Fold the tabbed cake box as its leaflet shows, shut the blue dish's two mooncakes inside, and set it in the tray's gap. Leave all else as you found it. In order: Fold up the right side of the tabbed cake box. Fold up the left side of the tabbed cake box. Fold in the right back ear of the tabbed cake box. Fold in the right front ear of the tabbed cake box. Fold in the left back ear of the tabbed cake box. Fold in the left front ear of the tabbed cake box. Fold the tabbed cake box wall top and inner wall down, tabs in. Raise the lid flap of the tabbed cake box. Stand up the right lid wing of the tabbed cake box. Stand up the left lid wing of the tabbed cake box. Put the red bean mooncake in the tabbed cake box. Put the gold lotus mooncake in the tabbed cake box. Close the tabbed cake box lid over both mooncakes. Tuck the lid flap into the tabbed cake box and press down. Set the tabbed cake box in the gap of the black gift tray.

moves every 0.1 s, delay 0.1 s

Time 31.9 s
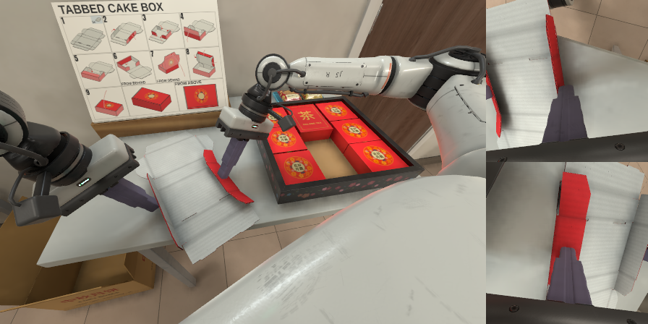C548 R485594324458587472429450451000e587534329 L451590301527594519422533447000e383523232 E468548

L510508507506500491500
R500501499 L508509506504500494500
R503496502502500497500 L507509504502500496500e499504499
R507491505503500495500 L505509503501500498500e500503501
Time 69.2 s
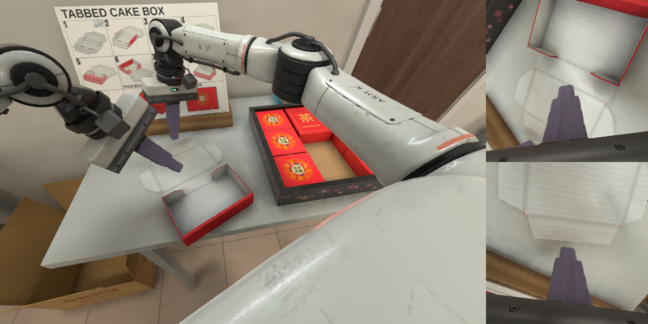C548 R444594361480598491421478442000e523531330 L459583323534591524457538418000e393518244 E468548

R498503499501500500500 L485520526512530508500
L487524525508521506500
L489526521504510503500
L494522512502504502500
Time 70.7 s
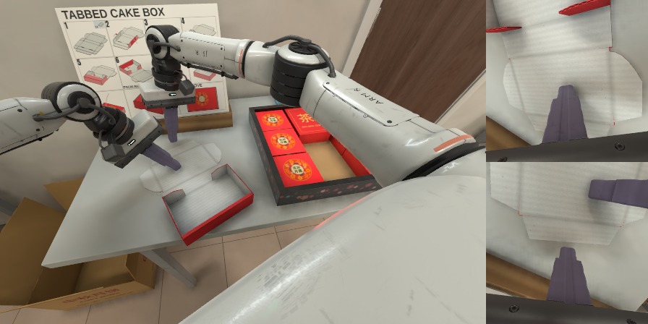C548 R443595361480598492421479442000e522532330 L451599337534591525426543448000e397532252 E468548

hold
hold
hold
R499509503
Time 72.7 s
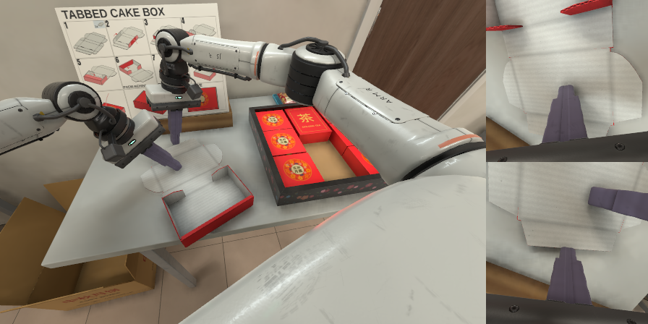C548 R445595358474596490423473442000e530533333 L452599337535590524426543448000e397532252 E468548

R508496499494500506500
R509496498495500506500
R509497497495499506500
R507499496
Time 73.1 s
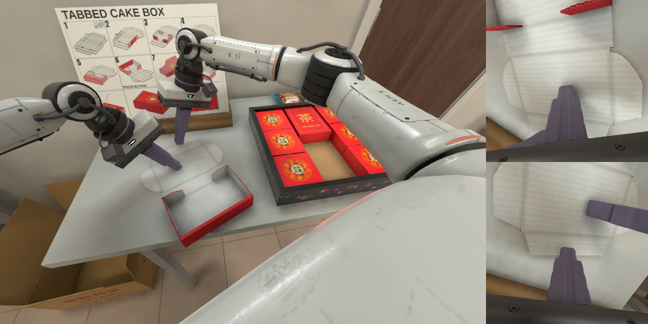C548 R449593356466592482426462444000e538536335 L452599337535590525426543448000e397532252 E468548

R506501494
R504502493
R504504495
R503505496
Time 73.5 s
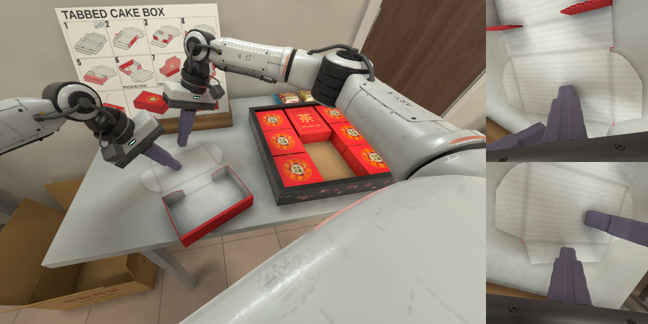C548 R452593353464591480427460444000e544537336 L452599337535590525426543448000e397532252 E468548

R503503497
R502495501
R503487505
R509483508
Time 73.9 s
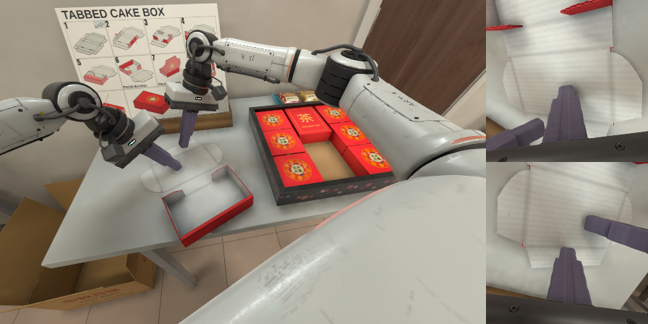C548 R453592353464591480427460445000e546537336 L452599337535590525426543448000e397532252 E468548

R517484510500500499500
R526491511502500495500
R533499511505501490500e513485500
R536502511506501488500e511485500
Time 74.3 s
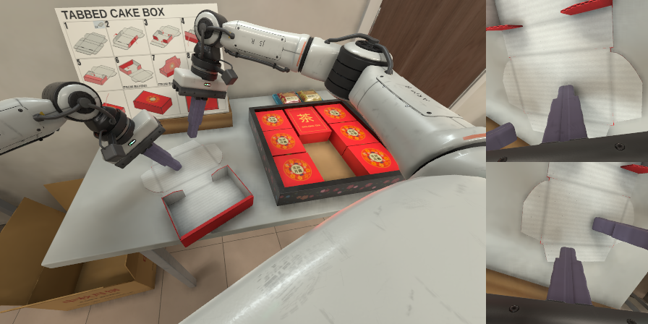C548 R463587357469594483425465444000e550533337 L452599337535590525426543448000e397532252 E468548

R535503511506500488500
R532512509506500488500
R526519506507500487500
R517520503507500487500
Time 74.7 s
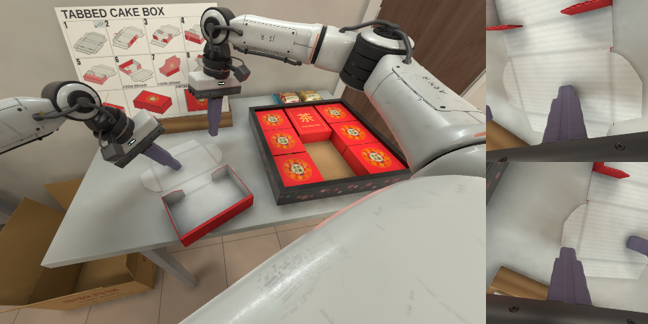C548 R477589360486599493420485442000e555529336 L452599337535590525426543448000e397532252 E468548

R507516501506500488500
R502509501503500493500
hold
R500502501
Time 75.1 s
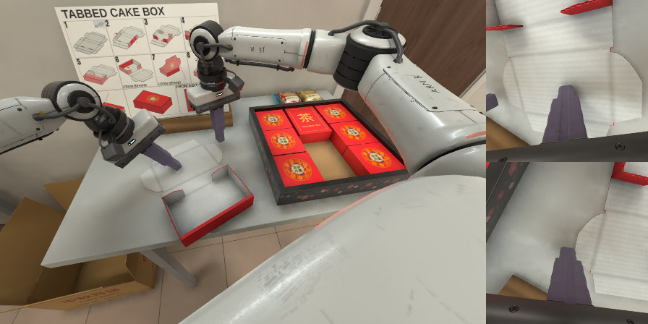C548 R481594361500600500419500441000e552528336 L452599337535590525426543448000e397532252 E468548

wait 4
R499502500
hold
hold
hold
R495494504499501501500
R488486508498501503500
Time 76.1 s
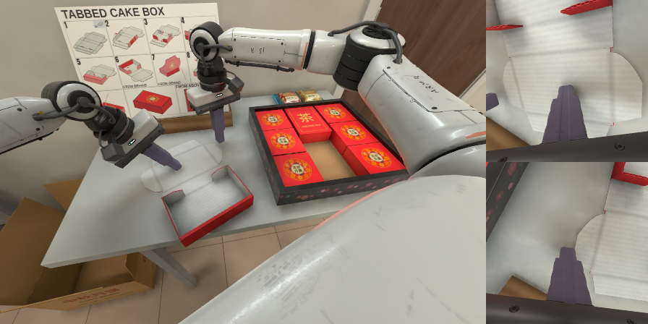C548 R481595360500600500419500441000e552528336 L452599337535590525426543448000e397532252 E468548

R478481509498500505500
R469481509499500505500
R461489505499500504500
R457498502498501504500
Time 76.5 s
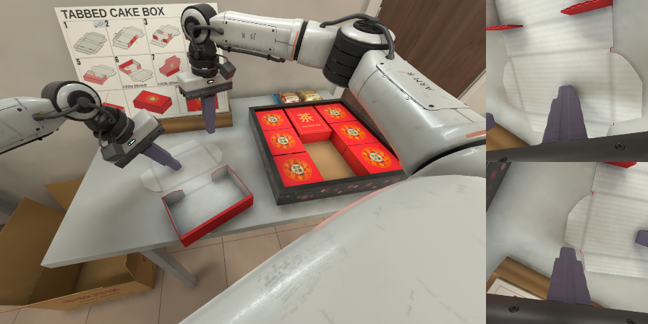C548 R472587364493600498419493442000e545526336 L452599337535590525426543448000e397532252 E468548

R456503500498501504500
R457505499499500505500
R462510498499500505500
R471516497499501505500
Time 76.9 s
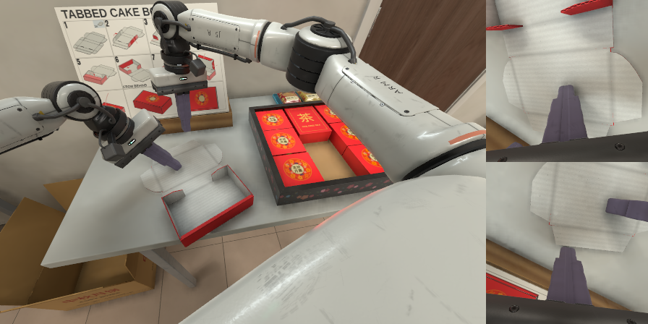C548 R453587363487599495419487443000e527527332 L452599337535590525426543448000e397532252 E468548

R481519497499501505500
R490518498499500504500
R496520499499500502500
R498520501
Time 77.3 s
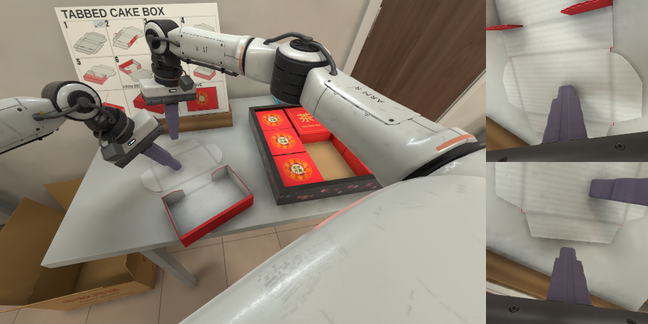C548 R444594361481598493420480444000e522532330 L452599337535590525426543448000e397532252 E468548

R499516501
R500509500
R504504495
R507503491
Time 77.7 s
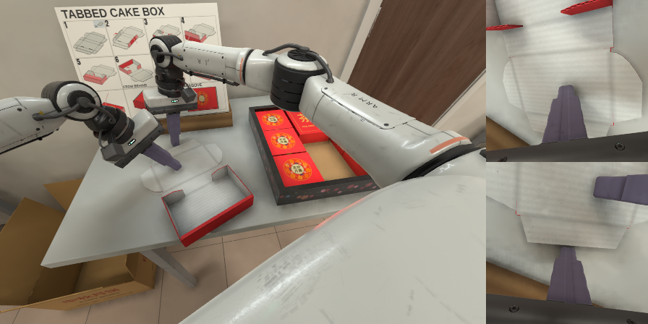C548 R443600361480598493420480444000e523535331 L452599337535590525426543448000e397532252 E468548

R506502493
R505501494
R503500494 L496511501500499501500
R503499494
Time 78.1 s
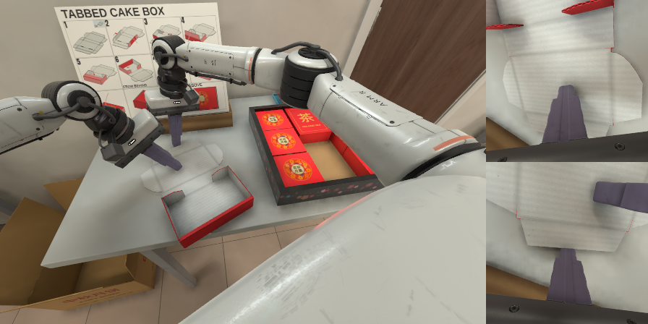C548 R445599360479598495420480444000e527535332 L452599336535590524426543448000e397532252 E468548

R503498494
R504497493
R504497493497499500500
R504498493496499501500
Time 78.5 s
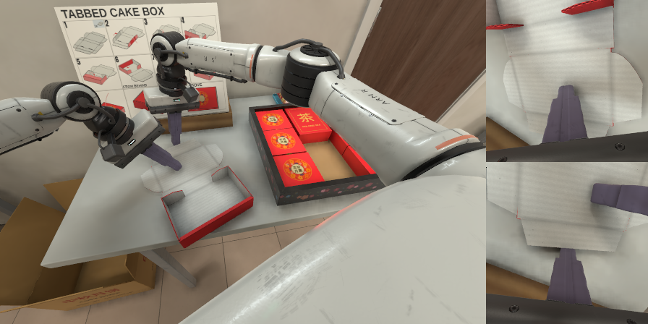C548 R445597359479598495420479444000e528533332 L452599336536590525426543448000e397532252 E468548

R505499493495499502500
R507499493494498504500
R509499494493498506500
R510499495493499506500
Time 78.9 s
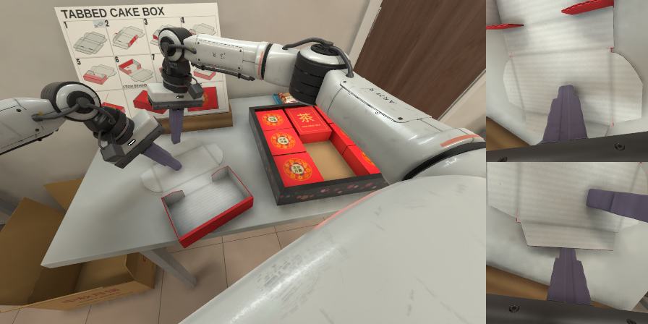C548 R446594358473596490422472445000e533534334 L452599337536590525426543448000e397532252 E468548

R511499496494499505500
R511499496495499505500
R510500495
R507501493
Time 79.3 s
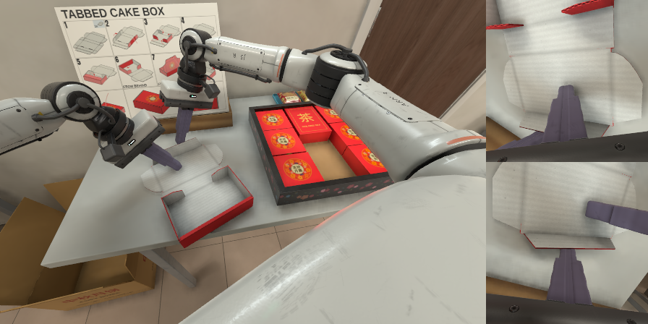C548 R450593356464591482426460446000e542537336 L452599337536590525426543448000e397532252 E468548

R505502493
R505503494
R504505495
R503504496
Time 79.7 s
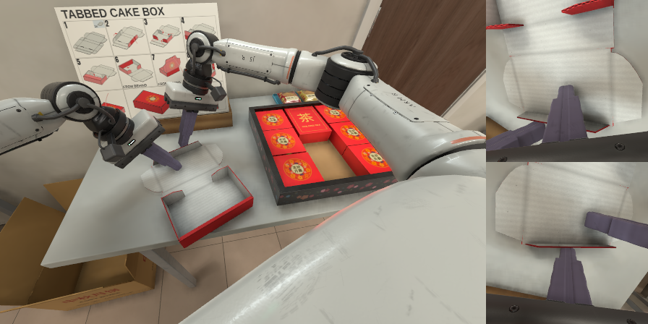C548 R453593353463591482426459447000e547538336 L452599337535590525426543448000e397532252 E468548

R502496500
R503488505
R509483508
R517484510500500499500e512488501 Le501503501
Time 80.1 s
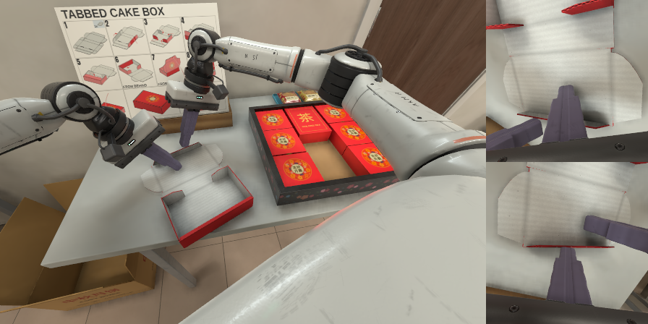C548 R454591352464591481426460446000e548537337 L452599337535590525426543448000e397532252 E468548

R526490510502500495500
R533498510505500490500
R536503510506500488500
R535503510506500487500
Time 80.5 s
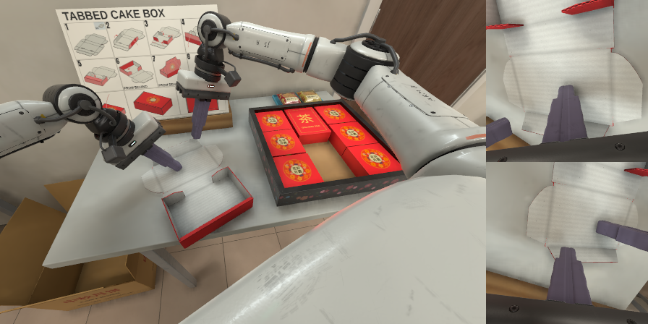C548 R466587356471594485423467445000e554533337 L452600337535590525426543448000e397533252 E468548

R532512508506501487500
R526519506506501488500
R517520503506500487500
R507516501505500488500
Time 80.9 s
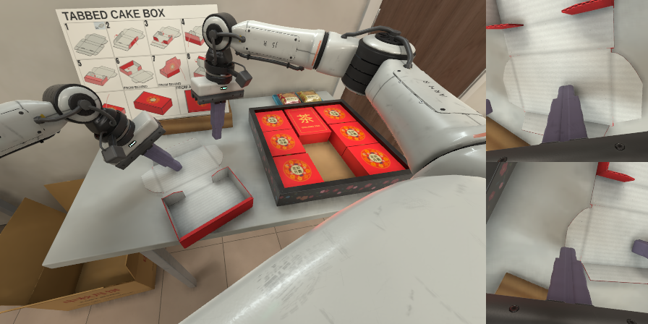C548 R480592359489599495418488444000e557531336 L452600337535590525426543448000e397533252 E468548

R501509500503500493500
R500504501
hold
hold
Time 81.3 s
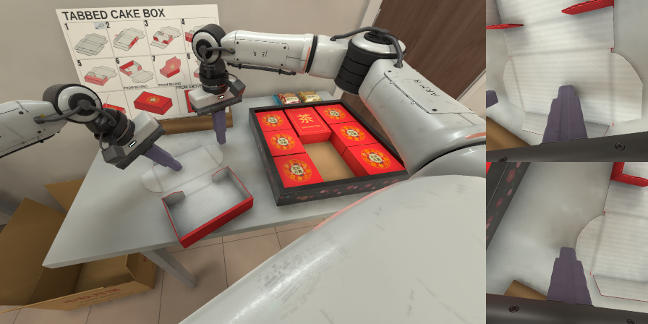C548 R482596359500600500418500443000e553530337 L452600337535590525426543448000e397533252 E468548

R501508500500501500500
R502514499
R501515499500501500500
R499512500
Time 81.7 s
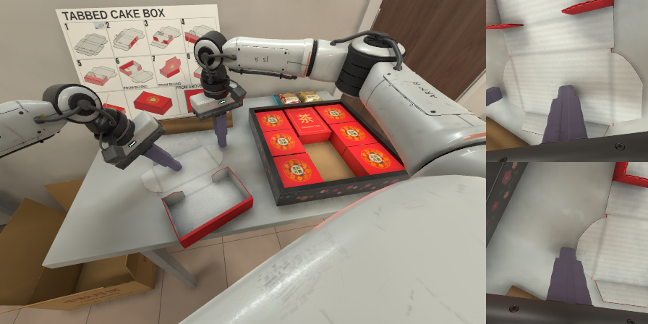C548 R482599359500600500417500444000e554532337 L452600337535590525426543448000e397533252 E468548

R496507498
R493503497
R494501497
R495500498499500500500
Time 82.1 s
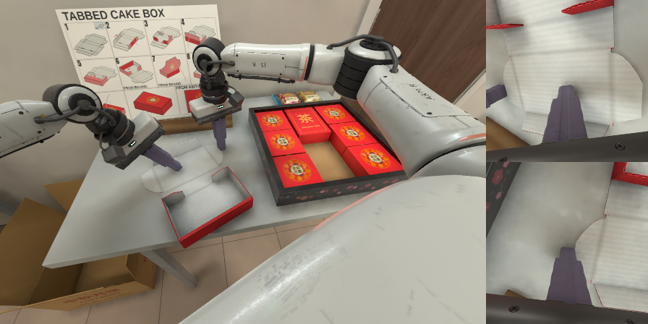C548 R482601358500600501417501445000e553533337 L452600337535590525426543448000e397533252 E468548

R495499498
R495496498
R495494498
R495493497
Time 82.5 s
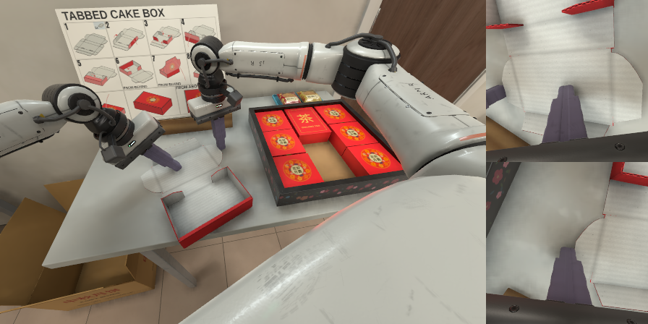C548 R481600358501600501416501445000e552532337 L452600337535590525426543448000e397533252 E468548

R495493497
R494493496
R493493496
R493494496498500502500
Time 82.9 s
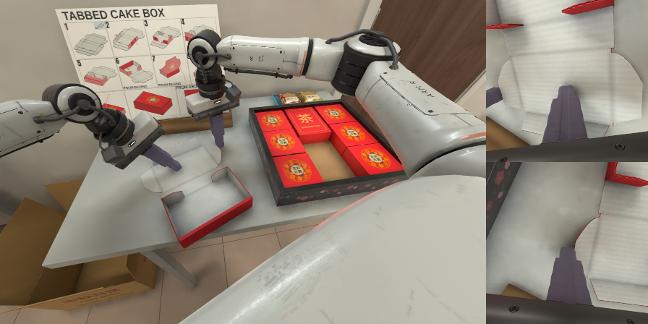C548 R480597357501600501417501445000e552531337 L452600337535590525426543448000e397533252 E468548

R492497495496500506500
R491499495493500510500
R489500493491499513500
R487501492491499513500
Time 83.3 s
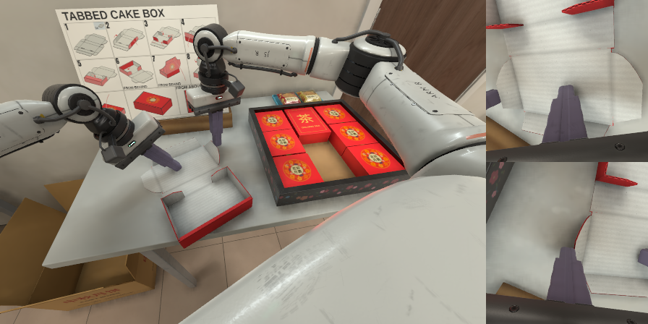C548 R478595356491599495417490445000e554532337 L452600337535590525426543448000e397533252 E468548

R486503491492500511500
R487502493495500507500
R488504493
R488506493501500498500
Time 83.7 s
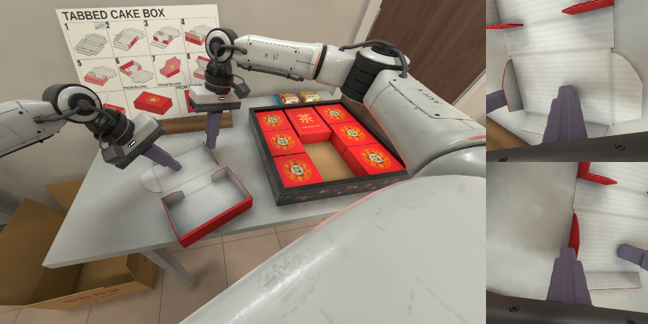C548 R473595353478597486420474446000e558535337 L452600337535590525426543448000e397533252 E468548

R490509494503500495500e484495501 Le501503500
R492510496504500493500
R495511498504500492500
R496511499504500493500
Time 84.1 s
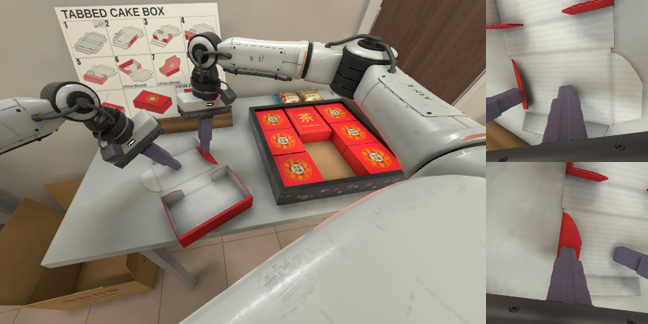C548 R469597350486599491418483445000e552533337 L452599337535590525426543448000e397532252 E468548

R498508500503500496500
hold
hold
hold
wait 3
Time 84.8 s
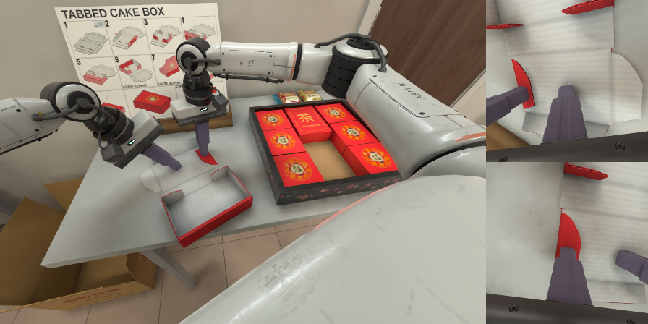C548 R469599350491599495417490445000e548532337 L452599337535590525426543448000e397532252 E468548

R500501501
R500494501497500503500
R501484502495500507500 L498509501
R500478502493500510500 L498502501
R498478500492500512500 L496494499499499502500
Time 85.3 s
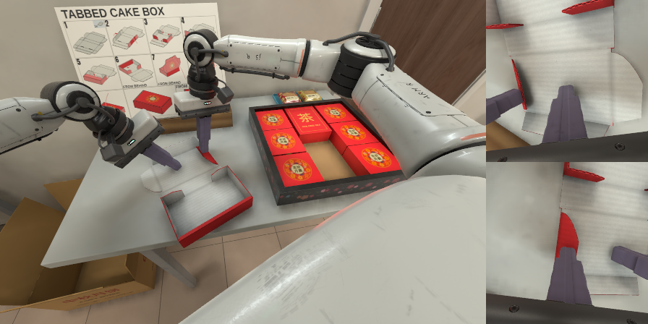C548 R469594350484598490418481446000e551532337 L452599337535590525426543448000e397532252 E468548

R490487493492500512500 L485489492496500505500
R482499485493500511500 L474487485494501509500
R479513483494500509500 L468489482492501512500
R481521484496500505500 L468492481492501512500e501479498
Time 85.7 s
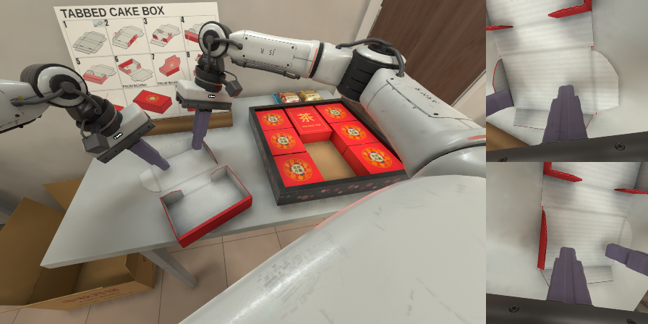C548 R464591345468592479423462449000e557535336 L444595332526595518422532445000e397528251 E468548

R488519490 L469496481492501512500
R495515496500500501500 L469501480492501512500
R499513499 L477504485491501512500
R500512500 L486505491492501511500
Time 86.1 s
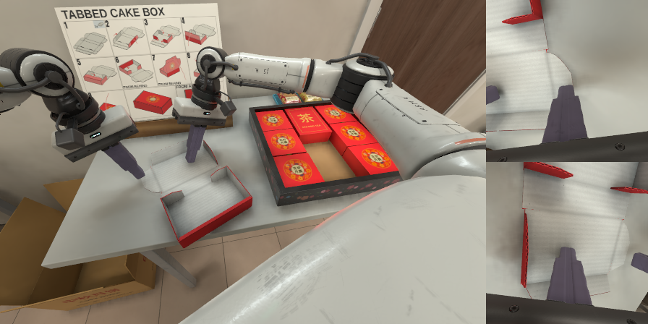C548 R460599342465591477424458450000e555540336 L430594324508599506418510444000e397521250 E468548

R501510500 L493503496495501507500
hold
hold
hold
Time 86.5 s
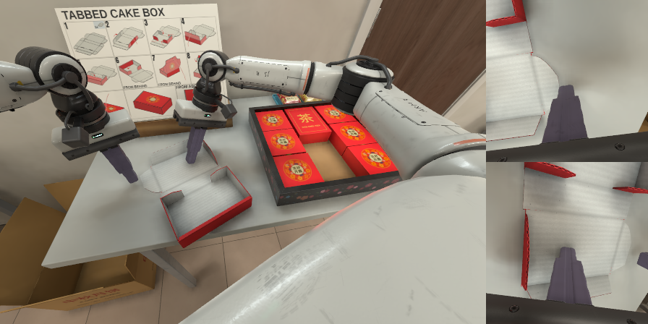C548 R459599342464590477425457450000e555541336 L427595322500600500417500445000e400520253 E468548

hold
hold
L500502501
hold
L500502501
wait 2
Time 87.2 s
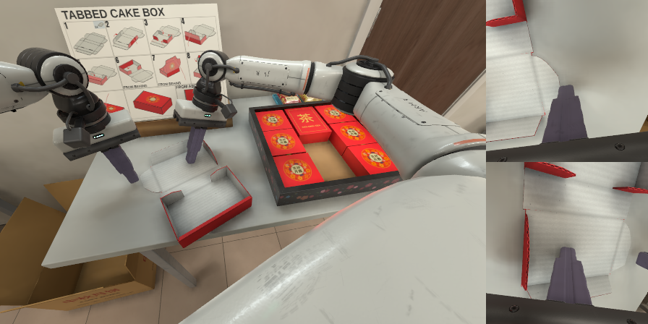C548 R459599342464590477425457450000e555541336 L428595322500600500417500445000e400520253 E468548

hold
L499507501
L497513501
L498514500
L500512501500499500500
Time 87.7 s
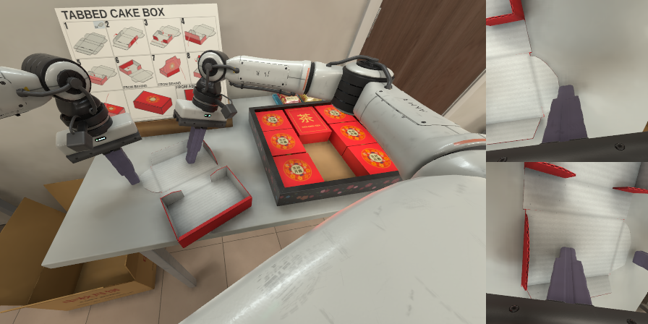C548 R459599342464590477425457450000e555541336 L427598322500600500417500445000e400521253 E468548

L503507503
L506503505
L505501504
L505500504
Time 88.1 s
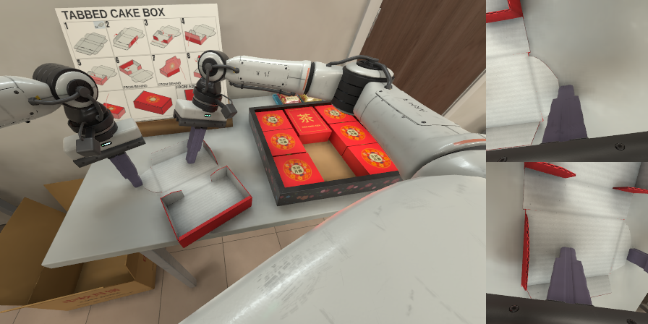C548 R459599342464590477425457450000e555541336 L428601323499600500417499444000e401523254 E468548

L504498504
L504496504
L505494504
L506493504
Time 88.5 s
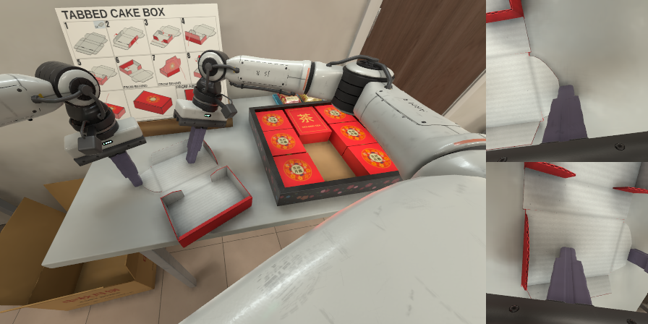C548 R459599342464590477425457450000e556541336 L428600323499600499417498444000e401523254 E468548

L506492504
L507492505
L508493506
L508494506502501498500
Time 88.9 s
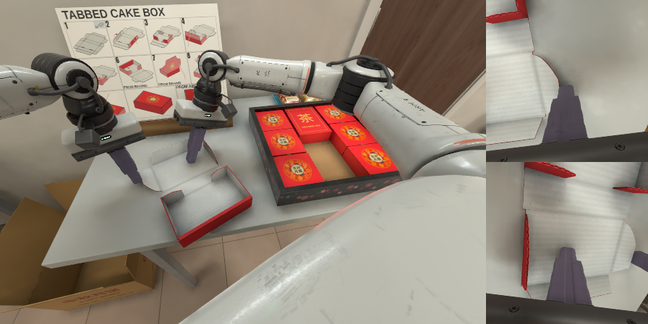C548 R460599342464590477425457450000e556541336 L429597323498600499417498444000e402521255 E468548

L509496506504501493500
L510498507507500489500
L511501508509500486500
L513502509509500486500
